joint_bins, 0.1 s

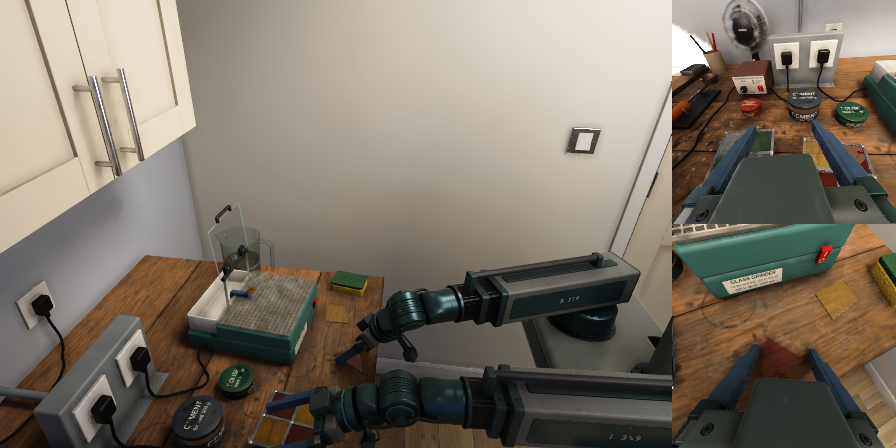R joints -22 17 20 -29 -69 57, 575 -74 15, 50 -29 -81, -50 -87 0, 71. L joints 4 2 15 -1 -25 2, 681 222 109, 90 8 -42, 9 -100 1, 80. Torso joints 579. Camera 496 663 778, 13 -86 -49, -99 -15 0

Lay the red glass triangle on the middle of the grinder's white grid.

128 128 128 128 128 128 161 128 128 128 128 128 128 255 128
